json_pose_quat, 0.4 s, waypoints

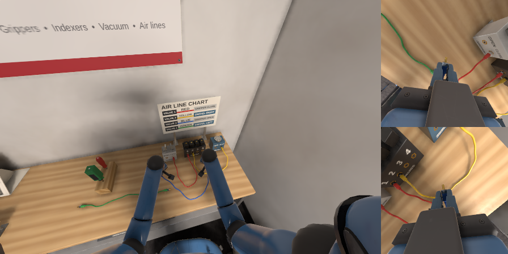R 536 -162 1000, 33 -15 -93, -46 -89 -2, 14. L 494 151 999, 24 10 -96, 71 -69 11, 14. Base. Camera 113 -7 1747, 72 -6 -69, -8 -100 0
{"right": {"position": [0.536, -0.162, 1.000], "rotation": [0.034, 0.955, -0.233, 0.183], "gripper": 0.014}, "left": {"position": [0.494, 0.151, 0.999], "rotation": [0.002, 0.911, 0.391, 0.133], "gripper": 0.014}, "base": [0.000, 0.000, 0.000]}

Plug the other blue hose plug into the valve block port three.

{"right": {"position": [0.585, -0.135, 0.997], "rotation": [-0.005, 0.976, -0.020, 0.218], "gripper": 0.000}, "left": {"position": [0.546, 0.124, 0.997], "rotation": [0.039, 0.969, 0.187, 0.158], "gripper": 0.000}}
